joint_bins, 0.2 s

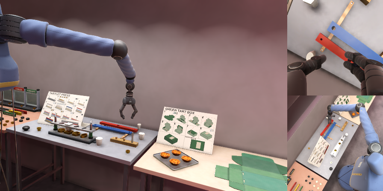R joints 80 63 -106 72 -63 4 -10, 754 -702 931, 3 2 -100, -36 93 1, 50, tips 0 -37 176, 15 36 178, -15 36 178. Torso joints 924. Base. Camera -900 -1172 1419, 96 20 -17, 22 -97 7

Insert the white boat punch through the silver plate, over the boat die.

127 115 125 92 128 143 129 85 128 128 128 128 128 128 128 128 128 130 128 128 128
